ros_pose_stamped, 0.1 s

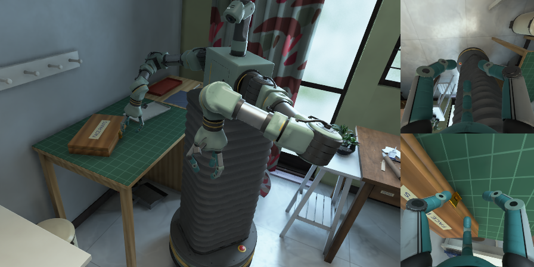R 428 -320 79, 23 -11 -97, -5 99 -12, 67, tips 0 -42 147, 35 20 147, -36 21 147. L 324 381 305, 0 0 -100, 93 -37 0, 48, tips 0 32 146, 28 -16 147, -28 -16 147. Base. Camera 656 945 817, -40 -76 -51, -91 42 8
right_pose: {position: {x: 0.4275, y: -0.3198, z: 0.0794}, orientation: {x: -0.030, y: 0.991, z: -0.059, w: 0.112}}
right_gripper: {position: 0.0670}
right_thumb: {thumb_x: 0.0000, thumb_y: -0.0423, thumb_z: 0.1468}
right_index: {index_x: 0.0354, index_y: 0.0205, index_z: 0.1468}
right_middle: {middle_x: -0.0357, middle_y: 0.0207, middle_z: 0.1470}
left_pose: {position: {x: 0.3240, y: 0.3806, z: 0.3054}, orientation: {x: -0.827, y: -0.563, z: -0.001, w: 0.000}}
left_gripper: {position: 0.0481}
left_thumb: {thumb_x: 0.0000, thumb_y: 0.0321, thumb_z: 0.1464}
left_index: {index_x: 0.0278, index_y: -0.0158, index_z: 0.1466}
left_middle: {middle_x: -0.0279, middle_y: -0.0160, middle_z: 0.1468}
base: {forward: 0.0000, left: 0.0000, turn_left: 0.000}

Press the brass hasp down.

right_pose: {position: {x: 0.4061, y: -0.3089, z: 0.1332}, orientation: {x: -0.031, y: 0.996, z: -0.039, w: 0.070}}
right_gripper: {position: 0.0695}
right_thumb: {thumb_x: 0.0000, thumb_y: -0.0432, thumb_z: 0.1466}
right_index: {index_x: 0.0372, index_y: 0.0218, index_z: 0.1470}
right_middle: {middle_x: -0.0366, middle_y: 0.0212, middle_z: 0.1468}
left_pose: {position: {x: 0.3248, y: 0.3805, z: 0.3051}, orientation: {x: -0.827, y: -0.562, z: -0.001, w: 0.000}}
left_gripper: {position: 0.0483}
left_thumb: {thumb_x: 0.0000, thumb_y: 0.0320, thumb_z: 0.1464}
left_index: {index_x: 0.0281, index_y: -0.0158, index_z: 0.1466}
left_middle: {middle_x: -0.0280, middle_y: -0.0161, middle_z: 0.1470}
base: {forward: -0.0004, left: 0.0001, turn_left: 0.000}
